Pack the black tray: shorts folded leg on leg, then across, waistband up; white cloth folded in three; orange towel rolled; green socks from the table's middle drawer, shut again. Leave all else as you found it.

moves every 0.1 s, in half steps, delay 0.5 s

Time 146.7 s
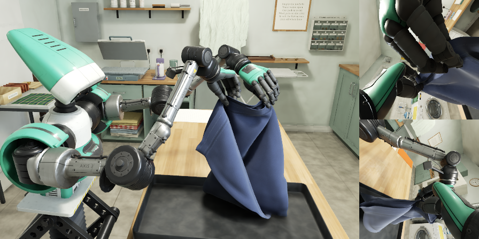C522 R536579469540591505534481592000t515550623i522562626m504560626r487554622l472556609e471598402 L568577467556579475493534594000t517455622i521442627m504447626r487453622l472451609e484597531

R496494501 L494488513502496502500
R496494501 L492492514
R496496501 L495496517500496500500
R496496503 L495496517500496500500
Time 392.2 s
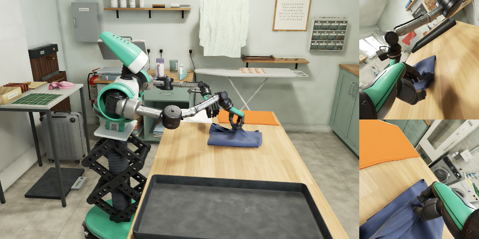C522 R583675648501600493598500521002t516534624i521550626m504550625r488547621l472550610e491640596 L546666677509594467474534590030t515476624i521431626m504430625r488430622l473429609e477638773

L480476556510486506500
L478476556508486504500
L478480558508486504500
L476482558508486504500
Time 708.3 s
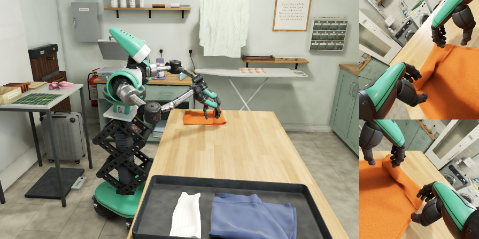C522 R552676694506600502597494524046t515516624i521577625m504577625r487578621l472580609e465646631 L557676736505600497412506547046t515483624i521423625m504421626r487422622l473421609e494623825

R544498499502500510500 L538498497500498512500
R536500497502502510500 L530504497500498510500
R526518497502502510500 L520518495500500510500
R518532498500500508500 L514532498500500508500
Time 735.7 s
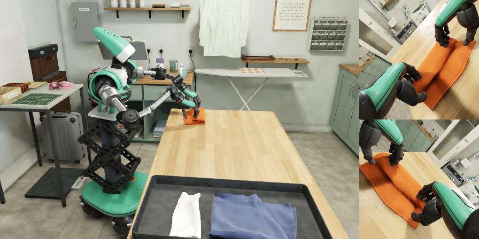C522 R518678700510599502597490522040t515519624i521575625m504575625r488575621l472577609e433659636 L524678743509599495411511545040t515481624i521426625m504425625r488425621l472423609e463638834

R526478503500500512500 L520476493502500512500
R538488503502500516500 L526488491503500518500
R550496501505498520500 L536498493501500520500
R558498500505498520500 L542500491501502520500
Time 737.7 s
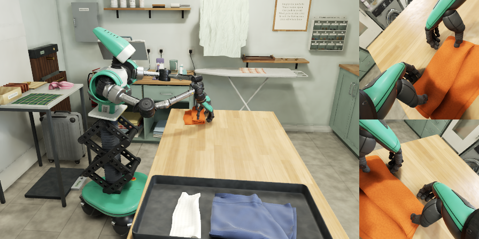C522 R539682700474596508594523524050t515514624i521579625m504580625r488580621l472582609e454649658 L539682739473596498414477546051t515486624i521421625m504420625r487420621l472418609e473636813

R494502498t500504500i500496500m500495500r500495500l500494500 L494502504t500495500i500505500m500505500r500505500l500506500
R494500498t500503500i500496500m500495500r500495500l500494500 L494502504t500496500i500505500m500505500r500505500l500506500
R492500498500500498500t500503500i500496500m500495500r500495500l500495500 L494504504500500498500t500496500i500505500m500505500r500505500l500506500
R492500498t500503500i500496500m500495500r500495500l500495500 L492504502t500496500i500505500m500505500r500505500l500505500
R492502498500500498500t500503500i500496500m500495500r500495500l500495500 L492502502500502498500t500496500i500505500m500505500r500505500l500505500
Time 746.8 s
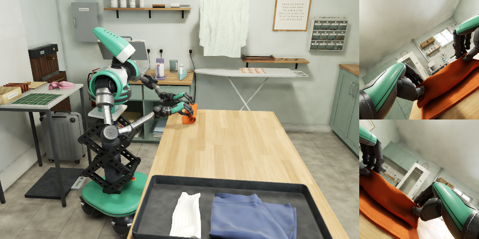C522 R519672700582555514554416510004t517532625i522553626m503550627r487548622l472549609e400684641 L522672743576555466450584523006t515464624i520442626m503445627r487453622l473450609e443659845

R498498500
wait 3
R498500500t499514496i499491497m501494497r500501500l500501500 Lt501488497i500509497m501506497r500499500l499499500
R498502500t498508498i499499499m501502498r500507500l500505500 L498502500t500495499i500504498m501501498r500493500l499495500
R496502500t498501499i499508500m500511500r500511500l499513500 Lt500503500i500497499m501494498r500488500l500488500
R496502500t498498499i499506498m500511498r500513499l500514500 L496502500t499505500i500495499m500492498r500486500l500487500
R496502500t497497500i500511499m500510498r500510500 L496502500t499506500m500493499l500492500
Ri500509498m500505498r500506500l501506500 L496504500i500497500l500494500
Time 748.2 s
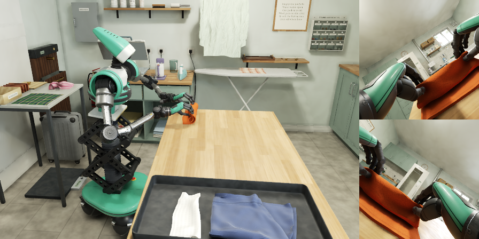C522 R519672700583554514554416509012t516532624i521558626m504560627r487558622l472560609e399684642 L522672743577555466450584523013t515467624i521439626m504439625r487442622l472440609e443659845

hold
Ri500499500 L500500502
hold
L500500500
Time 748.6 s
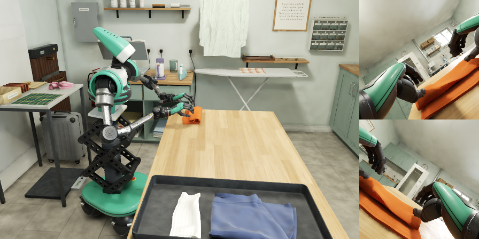C522 R518673700583554514554416509020t514529625i521565624m504564625r487564622l473566609e398685642 L521673743577555466450584523019t515470624i521436625m504436625r487437622l472434609e443660845

hold
R502496500500500504500t500494500i500505500m500505500r500506500l500506500 L502496500500500502500t500506500i500494500m500494500r501493500l500494500
R502492500498500510500t500489500i500511500m500511500r500509500l500511500 L504492500504500508500t500511500i500489500m500489500r501490500l500489500
R504486500496498516500r500510500 L506486498506502516500r500490500e516474504
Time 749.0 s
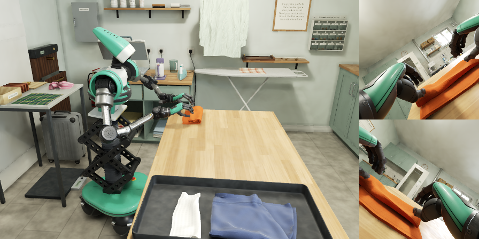C522 R518673700583554514553416509018t515530624i521564626m504564625r487564622l473566609e398685642 L521674743577555466450584523018t515470624i521436625m504437625r487437622l472434609e442660845

R508484500495498522500 L508482498511502522500r500494500
R510480500495498528500 L512478498513502526500
R510482502495498530500 L512478498513502526500
R510484502495496530500 L512482498513502526500
R512486500493496528500 L512486498513504528500
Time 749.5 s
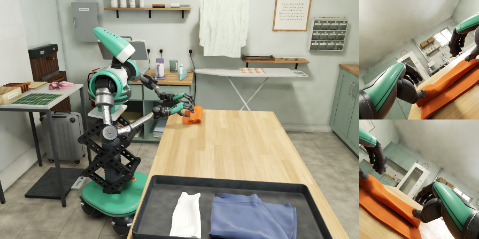C522 R518672701580558514557418510033t515523625i521571626m504571625r487571622l473574609e401681639 L521673743575558467447582524033t515477624i521429625m504429625r488429622l472426609e444658845

R512488500495496528500 L514490496511504528500
R512492500497498530500 L516494496509502528500
R514496502499498530500e546468501 L516498496509502528500
R516496502499498530500 L518496495509502528500
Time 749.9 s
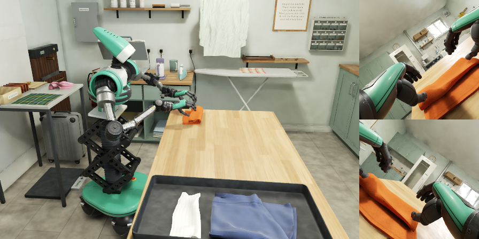C522 R519670701568572513571431513040t515519624i521574625m504575625r487575622l473577609e412672633 L523670743563572471435569531040t515481624i521425625m504426625r488425622l472423609e449651845

R518496501499498528500 L518498495509502530500
R520496499499498528500 L520498495509502530500e527470479
R520498499499496530500 L520498495509502528500
R522498499497496530500 L520498495509502528500
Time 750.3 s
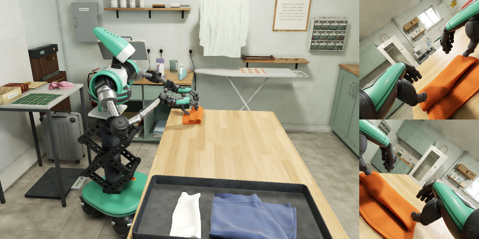C522 R521668701551585512583448517040t515519624i521575625m504575625r487575622l473577609e422665632 L525669742547585476424553537040t515481624i521425625m504426625r488425622l472423609e454645843

R522498501497498528500 L520500495509502528500
R522498501499498528500 L522500495509502528500
R522500501499498528500 L522500495509502528500
R522500499499498528500 L522500495509502528500
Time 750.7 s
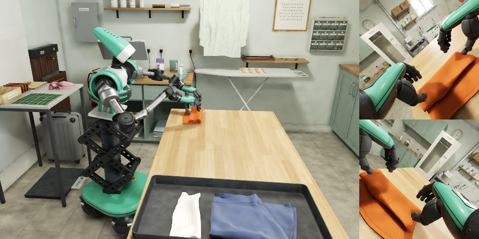C522 R525669701533594512592466519040t515519624i521575625m504575625r487575622l473577609e431660635 L529669741529594481415534541040t515481624i521425625m504426625r488425622l472423609e460639838

R522500499499498528500 L520502495509502528500
R522502499499498530500 L520502495509502528500
R522502499497498530500 L520504495509502528500
R520502499497498528500 L520502497509502528500
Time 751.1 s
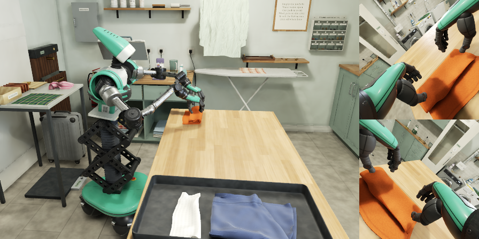C522 R528669701512599511597486521040t515519624i521575625m504575625r487575622l473577609e440656641 L532669741509599487411514544040t515481624i521425625m504426625r488425622l472423609e466636831

R518502499499498528500 L518504497509502526500
R516504500499500528500 L516504498507502526500
R516510498499500528500 L514510498507500528500
R514518498501500528500 L514520498507500528500
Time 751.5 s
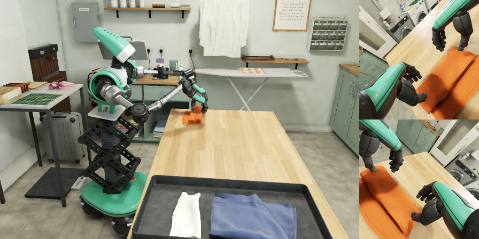C522 R532670701491599510597507523040t515519624i521575625m504575625r487575622l473577609e448650648 L536670740489599493411493546040t515481624i521425625m504426625r488425622l472423609e471634821

R514530498503500528500 L514530498505500528500
R514538498503500528500 L514538498503500528500
R510538498503500524500 L510538500503500526500
R508528498503500518500 L508532500503500520500
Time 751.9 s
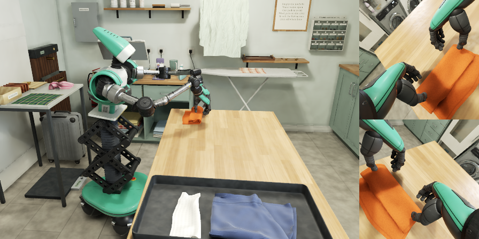C522 R535670701471595509593527524040t515519624i521575625m504575625r487575622l473577609e455643658 L539670740470595498415474546040t515481624i521425625m504426625r488425622l472423609e474632810

R504518498500500510500 L504518500502500510500
L500506500502500504500
hold
hold
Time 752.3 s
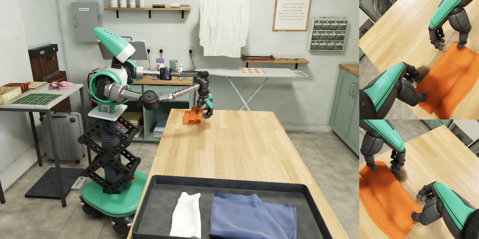C522 R537676700454588511587543525040t515519624i521575625m504575625r487575622l473577609e459639667 L540676739453588501421458545040t515481624i521425625m504426625r488425622l472423609e476632799

hold
R498502498t500502500i500498500m500499500r500498500l500499500 L504504500t500498500i500501500m500501500r500501500l500501500
R498506498t500506500i500495500m500495500r500494500l500495500 L506506502t500495500i500505500m500505500r500505500l500505500
R498508498i500495500 L506508502t500495500
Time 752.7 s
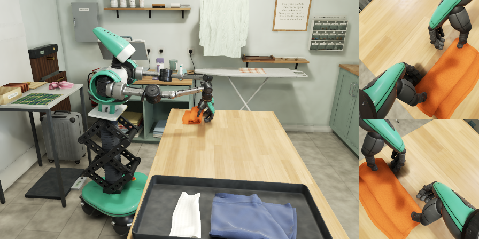C522 R538680700446583512583550526040t515519624i521575625m504575625r487575622l473577609e462633675 L541680739445583502426450545040t515481624i521425625m504426625r488425622l472423609e476631789

R498506498t500505500i500495500m500495500r500494500l500495500 L506506502t500495500i500505500m500505500r500505500l500505500
R496504498t500504500i500495500m500495500r500494500l500495500 L502506502t500496500i500505500m500505500r500505500l500505500
R494504498t500504500i500495500r500494500l500495500 L498502502t500496500i500505500m500505500r500505500l500505500
R494502498t500504500i500494500m500495500r500494500l500495500 L494502504t500496500i500505500m500505500r500505500l501505500
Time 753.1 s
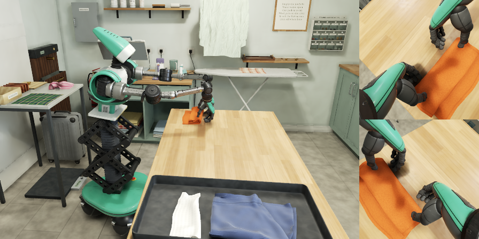C522 R538680700446584511583550526036t515521624i521572626m504573625r487573622l473575609e461634675 L542681739445583502426450545037t515479624i521427625m504427625r488427622l472425609e476631788

R494502498t500505500i500494500m500495500r500494500l500495500 L494502504t500496500i500506500m500505500r500505500l501505500
R494502498i500494500m500495500r500494500l500495500 L494504504t500496500i500506500m500505500r500505500l500505500
R494504498t500505500i500494500m500495500r500494499l500495500 L494502502t500496500i500506500m500505500r500505500l500505500
R494502498t500505500i500494500m500495500r500494499l500495500 L494500502500500498500t500496500i500506500m500505500r500505500l500505500
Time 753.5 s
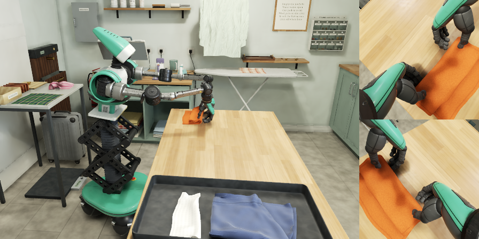C522 R537682700446584511583550525024t515527625i521566626m504567625r487565622l473568609e461636673 L542682740445583502426450545025t515474624i521434626m504434625r488433622l472432609e476631787

R494500498500500498500t499505500i500493499m500495500r500494500l500495500 L494498504500500496500t500495500i500506500m500505500r500505500l500505500
R492498498500500496500t499506500i500492499m500495500r500495500l500495500 L494498504500500494500t500495500i500507500m500505500r500506500l500505500
R492498498500500494500t499507499i500492499m500495500r500495500l500495500 L494498504t499495500i500507499m500505500r500506500l500505500
Rt499503499i500491498m500495500r500495500l500495500 L496498502498500498500t499494500i500509498m500506500r500506500l500505500
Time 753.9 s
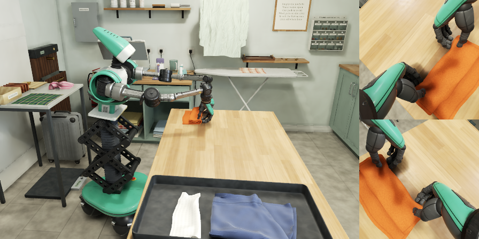C522 R536682699446584511583550525013t516532625i521560626m504561625r487558622l473562609e460638671 L541682740445583502426450545014t515469624i521440626m504440625r488440622l472438609e476632790

Ri499496499m500494500l500495500 Lt499493499m500506499r500506500l500505500
Rm500494500l500495500 Lt499495499m500507499r500505500l500505500
Rt499506498i499495498m500498499 Lt500491498m500503499
Rt499511497i499492497m501498498 Lt500486496i499508497m500504498
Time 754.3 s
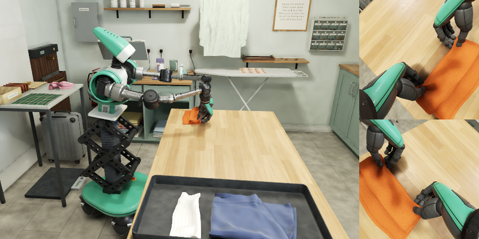C522 R535682699449585511584548525006t516535626i522556627m504555626r487551622l472556609e459641667 L540682741448585502424452545005t516466625i521445627m504445626r488446622l472444609e476634795

Rt500515496i499490497m501497498 Lt501481494i499510496m501505497
Rt500517495i499489496
Rm500496498
Li498511496
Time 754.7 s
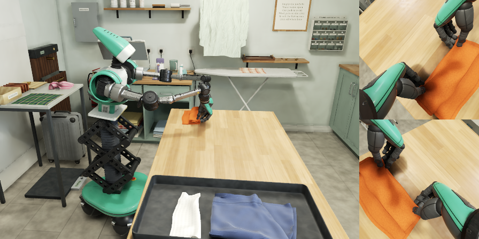C522 R535682699449585511584547525005t516533625i521555627m503551626r487548622l472550609e459641667 L540682741448585501424453545002t516466626i522448626m504449627r488453622l472451609e476634796

L500500500500500498500
R500498500500500494500 L500496500500500494500e499492520
R498494500498500488500 L498492502500500488500e499496534
R496490500497502480500 L498488502499498480500
R496488500497502474500 L496488502497498476500
R496486500497500472500e475522451 L494486502497500472500
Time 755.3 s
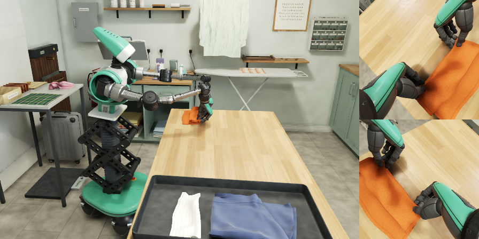C522 R535682699449585511584547525004t516534625i521554626m504552626r487548622l472549609e459641667 L540682741448585501424453545001t516464625i522447626m505448627r488453622l472451609e476634796

R496486500497500474500 L494486502495500472500
R494486500497500474500 L494486500495500472500m500506497
R494488500497500472500 L496486500497500474500
R494488500495500472500 L494488500497500474500
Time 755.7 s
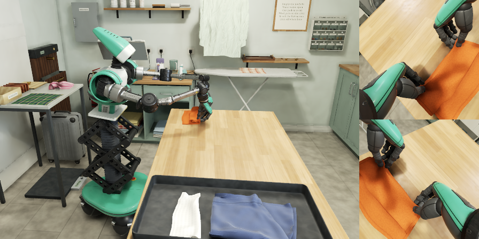C522 R535681699458590510589539524004t516535625i521554626m504552626r487548622l472549609e455646660 L540681741457590501419461545001t516464625i522447626m504448627r488453622l472451609e475634805

R494488500497502474500 L494488502497498474500
R494488500497500474500 L494490502495498472500
R494492500497500472500 L496488500495500472500
R494492500499502472500 L494490500493500474500
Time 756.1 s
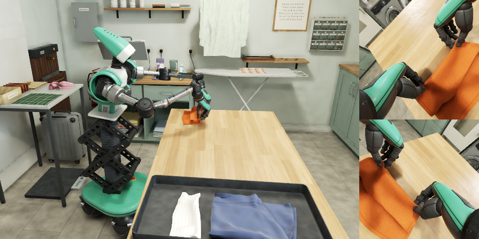C522 R534678699476597508595522523003t516535625i521554627m504553626r487548622l472549609e450650652 L540678741475597498414479545001t516464625i522447626m504448627r488453622l472451609e473635815

R494492500503502474500 L494492502491498474500e483502535
R494492498503502474500 L494492502489498474500
R494492498503502472500 L492490502489498474500
R492492500503502472500 L492492502489498474500
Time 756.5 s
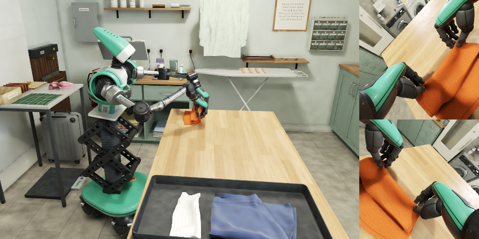C522 R534676699495600505597504522003t516536625i521555627m504553626r487548622l472549609e445653646 L540676741494600496411497545001t516463625i522447626m504448627r488453622l472451609e470636823

R492492500505500474500 L492494502489498474500
R492494500505500474500 L492494502489500474500
R490496500505502474500 L490494502489500474500
R490496500503502472500 L490494500489498474500
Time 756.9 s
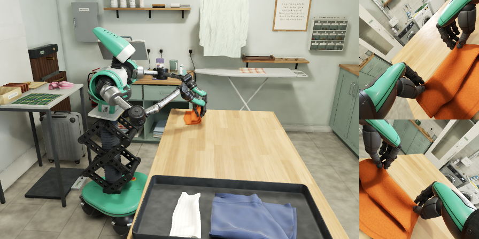C522 R534674699514599506597485520003t516536625i521555627m504553626r487548622l472549609e439657641 L539675741512599490411516544001t516463625i522447627m504448627r488453622l472451609e466637830

R490494500503502472500 L490494500489498476500
R490496500503502472500 L490494502489498476500
R490496500505502474500 L490494502489498474500
R490498500505502474500 L490496502489498474500
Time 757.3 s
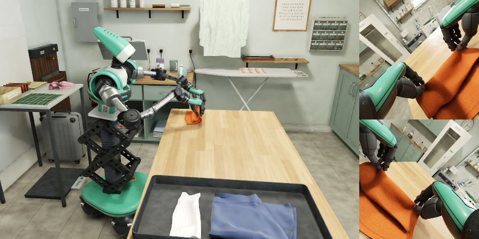C522 R533673699531595509593468519003t516536625i521555627m504553626r487548622l472549609e434660637 L539673741528595484415532541000t516462625i522446627m504447627r488453622l472451609e463640834

R490496502503502474500 L490498500491498474500
R490498502503500478500 L490498500491500480500e484520508
R494498500502500484500 L492498500494500486500e488512506
L496498500496500492500e494506502
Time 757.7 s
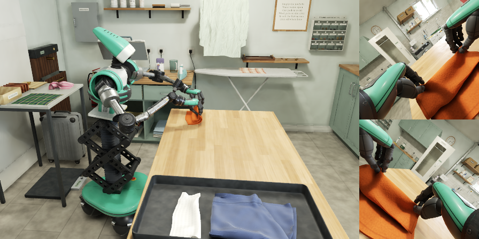C522 R532671699549587510585450517003t516537625i521555627m504553627r487548622l472549609e427665635 L537672741544587478421549537000t516462625i522446627m504447627r488453622l472451609e458645838

hold
hold
hold
hold
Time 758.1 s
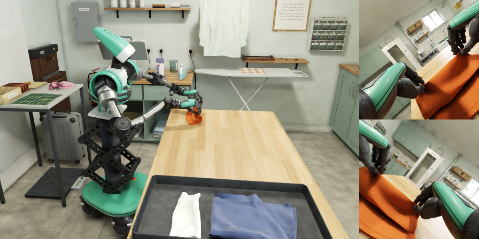C522 R530670699564576513575435515002t516537624i521555627m504553627r487548622l472549609e419671635 L536671742559576472431565532000t516462625i522446627m504447627r488453622l472451609e454651840

R496496500502500496500 L498498502500500496500
R494492500502502492500 L496496502498498494500
R492486500502502490500e490506500 L492494502496498492500
R492484502502502488500e488506498 L490492500496498490500
R490482500502500488500e486508500 L488494502496498488500
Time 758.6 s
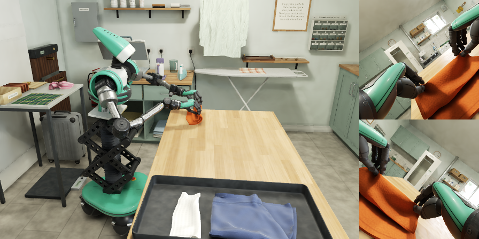C522 R530670699565575512573434514002t516537624i521555627m504553627r487548622l472549609e419671635 L535670741561574472433567532000t516462625i522446627m504447627r488453622l472451609e454651840

R490484500504500488500e484514504 L488494500494498488500
R492486500504502490500e486512504 L490494502496500490500
R494490502502502492500e492510506 L494494500496500492500
hold
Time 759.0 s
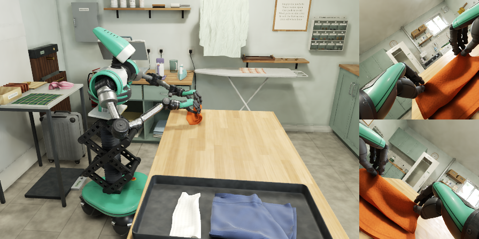C522 R529668699569571512570430513002t516537624i521555627m504553627r487548622l472549609e417672635 L535670742564571471435570530000t516462625i522446627m504447627r488453622l472451609e452653841

R500498500500500498500
hold
hold
L498500500
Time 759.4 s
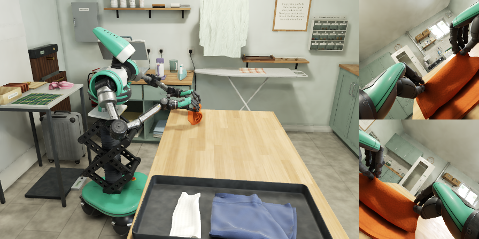C522 R528665699575565513564424511002t516537624i521555627m504553627r487548622l472549609e414674636 L533668742569565469441576527000t516462625i522446627m504447627r488453622l472451609e450655842

hold
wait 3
R498502500 L494502502
R494508500 L490504502
R492512500 L484506502
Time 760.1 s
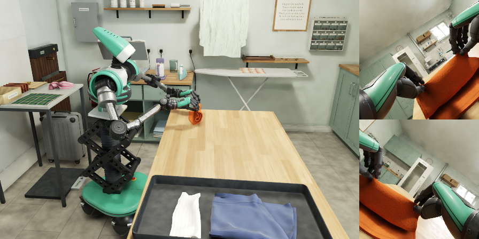C522 R528665700576564513563423511002t516537624i521555627m504553627r487548622l472549609e414675636 L532668742570564469441577526000t516462625i522446627m504447627r488453622l472451609e450655842

R490514500 L482506503
R488514500 L480506503
R486514502 L480506503
R484512502 L480506503
R480510503 L480506503
R480510501 L480506503
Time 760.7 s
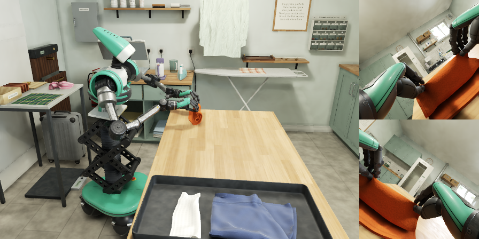C522 R527667700575564513563423511002t516537624i521555627m504553627r487548622l472549609e412676637 L530669742570564469441577526000t516462625i522446627m504447627r488453622l472451609e448656843

R480510501 L480506503
R480510503500500502500 L480506503
R480510503 L482506503502500502500
R482508503498500504500 L482508501502500504500
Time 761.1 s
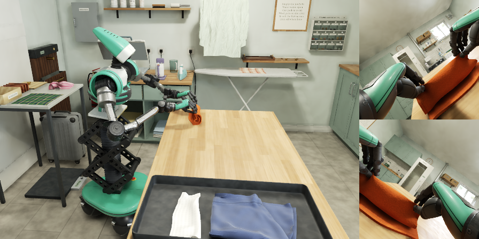C522 R524669700576564513563423511002t516537624i521555627m504553627r487548622l472549609e409677637 L526670743570564469441577526000t516462625i522446627m504447627r488453622l472451609e447656844

R482508503498500504500 L482510501502500504500
R486508502 L486508500
R490506500500500502500 L490506500502500502500
R494502500
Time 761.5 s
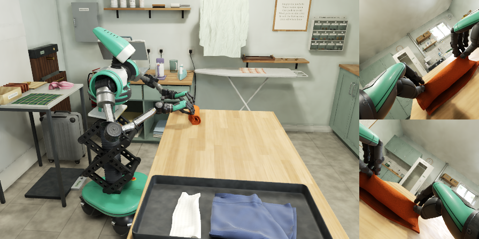C522 R519671700575565513564424511002t516537624i521555627m504553627r487548622l472549609e405678636 L522672743570564469441577526000t516462625i522446627m504447627r488453622l472451609e445657845

hold
hold
hold
hold
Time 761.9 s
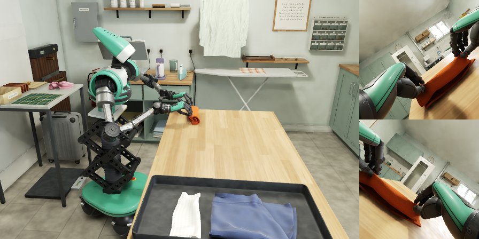C522 R516673701574566513565425511002t516537624i521555627m504553627r487547622l472549609e404678635 L519674743569566470440575527000t516462625i522446627m504447627r488453622l472451609e444657846

hold
L500498500
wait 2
R496500500 L498500500
R494502500500500502500 L494502500500500502500
R490504500 L490504500
R486506502500500504500 L488506502500500502500e500494504
R484508502 L488508502502500504500
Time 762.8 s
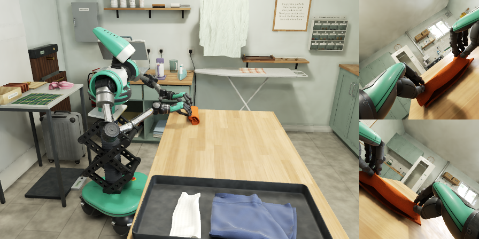C522 R516674701573567513566426511002t516537624i521555627m504553627r487547622l472549609e403678635 L519674743568567470439574528000t516462625i522446627m504447627r488453622l472451609e444657846

R486508502498500504500 L488508502
R490506500 L488506500
R492504500 L492504500500500502500
hold
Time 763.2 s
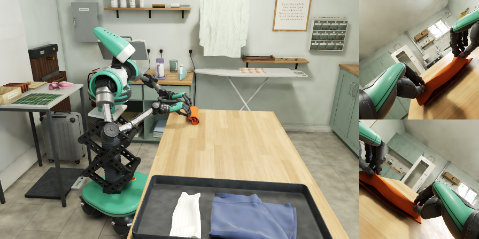C522 R514674701572568513567427511002t516537624i521555627m504553627r487547622l472549609e402678635 L517675743567568470438574528000t516462625i522446627m504447627r488453622l472451609e444656846

hold
hold
R498498502500500506500t500511497i499490497m501496498r500501500l500501500 L498500500502500506500t500488496i499510497m500504497r500498500l500498500
R494500502498500514500t500502499i500500499m500504499r500510501l499507501 L494500500506500512500t500498498i499498500m500496498r500493500l499493501
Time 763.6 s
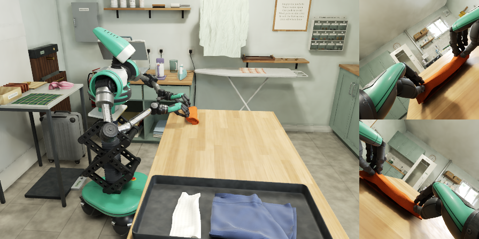C522 R512676701571569512568428512002t516537624i521555627m504553627r487547622l472549609e401678634 L515676744566569471437573528000t516462625i522446627m504447627r488453622l472451609e443656847

R492498502497500518500t499491500i500508499m500509498r500515500l499518501e522476483 L492498502508500516500t499509500i499489500m500487499r499483500l499482501
R492500500497500518500t499488500i500514499m500514499r500516500l500520500e524476485 L492498500506500516500t499513500i499488499m500488500r500481501l500482500
R494498500497500518500t499487500i500514499m500513500r501510499 L494498500506500516500t500513500i499484498m500488500r500488500l501487499
R496498500497498518500t500493500i500508499m500508500r500509500l501506499 L494500500508502516500t500507500i500491499r501492499l501494499
R496496502497496518500t500498500l501502499 L496496500509502518500r500496499l501496499
